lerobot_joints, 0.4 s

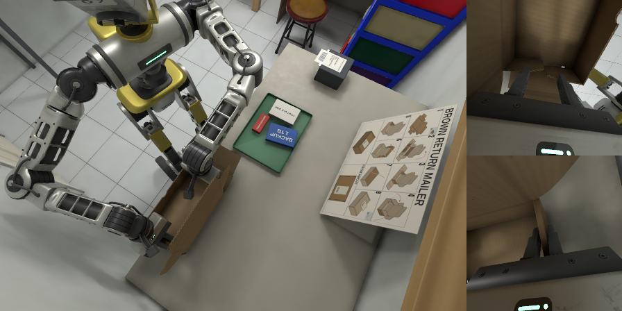R joints 48 66 -50 103 -113 62 17, 521 -323 900, 51 16 -85, 27 -96 -2, 15. L joints 94 -8 -95 66 -83 86 -1, 434 -114 939, -2 -2 -100, -96 -27 3, 53. Torso joints 392. Base. Camera 646 -188 1702, -25 25 -94, 68 74 1
{"right_j1.pos": 47.5, "right_j2.pos": 65.7, "right_j3.pos": -50.2, "right_j4.pos": 102.7, "right_j5.pos": -113.4, "right_j6.pos": 62.2, "right_j7.pos": 16.8, "right_grip.pos": 13, "left_j1.pos": 93.7, "left_j2.pos": -8.5, "left_j3.pos": -95.1, "left_j4.pos": 65.6, "left_j5.pos": -82.8, "left_j6.pos": 85.9, "left_j7.pos": -0.8, "left_grip.pos": 48, "t1.pos": 392.5, "forward.pos": 0.0, "left.pos": 0.0, "turn_left.pos": 0.0}

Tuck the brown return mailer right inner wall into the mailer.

{"right_j1.pos": 47.9, "right_j2.pos": 65.5, "right_j3.pos": -50.3, "right_j4.pos": 102.2, "right_j5.pos": -114.1, "right_j6.pos": 62.8, "right_j7.pos": 16.6, "right_grip.pos": 4, "left_j1.pos": 92.7, "left_j2.pos": -8.7, "left_j3.pos": -95.8, "left_j4.pos": 64.6, "left_j5.pos": -82.9, "left_j6.pos": 85.6, "left_j7.pos": -1.4, "left_grip.pos": 49, "t1.pos": 391.9, "forward.pos": 0.1, "left.pos": 0.1, "turn_left.pos": 0.0}
